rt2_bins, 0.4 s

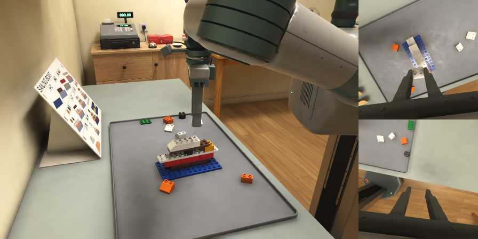R 421 -399 1092, 0 0 -100, 35 -94 0, 43. L 463 115 973, 0 0 -100, 5 -100 0, 31. Camera 487 804 1295, 3 -91 -42, -100 -4 0

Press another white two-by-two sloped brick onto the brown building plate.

0 128 128 128 128 128 128 170 115 115 81 128 127 167 255
